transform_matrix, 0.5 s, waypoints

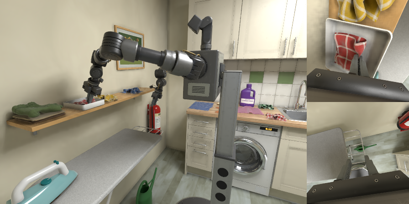R 498 -164 1101, 35 4 -94, 3 -100 -3, 40. L 681 371 1222, 41 1 -91, -91 -1 -41, 3. Base. Camera -136 1072 1451, 44 -87 -23, -89 -46 -1
right matrix: 0.938 0.028 0.346 0.498 0.014 -0.999 0.042 -0.164 0.347 -0.035 -0.937 1.101; gripper: 0.040
left matrix: 0.016 -0.911 0.412 0.681 -1.000 -0.015 0.007 0.371 0.000 -0.412 -0.911 1.222; gripper: 0.003
base: 0.000 0.000 0.000

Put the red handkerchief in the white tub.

right matrix: 0.938 0.028 0.345 0.499 0.014 -0.999 0.042 -0.164 0.346 -0.035 -0.938 1.101
left matrix: 0.016 -0.927 0.374 0.685 -1.000 -0.014 0.007 0.371 -0.002 -0.374 -0.927 1.218; gripper: 0.012
